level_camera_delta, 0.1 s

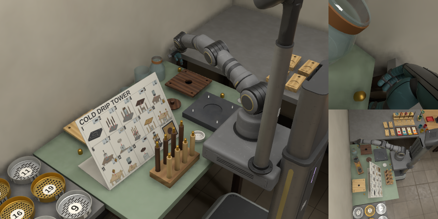R 72 1172 1834, 24 97 8, -36 1 93, 32, tips 13 17 104, 20 62 105, 5 62 105. Base. Camera 1237, 0 63 77, 100 1 0

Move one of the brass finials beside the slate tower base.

R499519502501500500500t500500500i500500500m500500500 B500500500
